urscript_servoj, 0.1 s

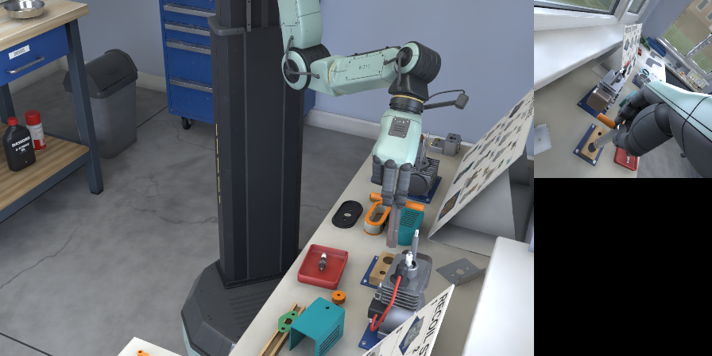R joints -19 8 108 -32 -95 53, 578 67 190, 0 0 -100, 73 -68 0, 11, tips 20 41 148, 31 72 150, 8 71 149, -14 51 67. Torso joints 789. Camera 1486 -505 887, -80 27 -53, 31 95 0
servoj([-0.3339, 0.1353, 1.8842, -0.5637, -1.6577, 0.9246])
rq_move(230)
set_thumb([0.020, 0.041, 0.148])
set_index([0.031, 0.072, 0.150])
set_middle([0.008, 0.071, 0.149])
set_ring([-0.014, 0.051, 0.067])
set_torso([0.789])

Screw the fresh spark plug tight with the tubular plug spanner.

servoj([-0.2985, 0.1972, 1.9379, -0.5578, -1.7433, 0.8346])
rq_move(255)
set_thumb([0.021, 0.058, 0.142])
set_index([0.029, 0.063, 0.147])
set_middle([0.008, 0.063, 0.146])
